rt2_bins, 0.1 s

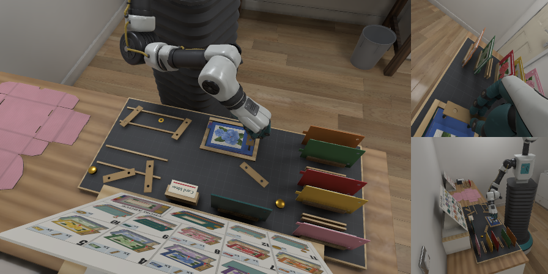R 473 -334 98, 2 1 -100, 97 25 2, 6, tips 15 35 124, 24 53 125, 6 59 126, -10 42 58, -22 41 52. Base. Camera 621 -739 725, -34 41 -85, 80 60 -3

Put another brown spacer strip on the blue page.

0 128 128 127 128 127 127 255 128 128 128 128 128 128 128 128 128 128 128 128 128 128 128 128 128 128
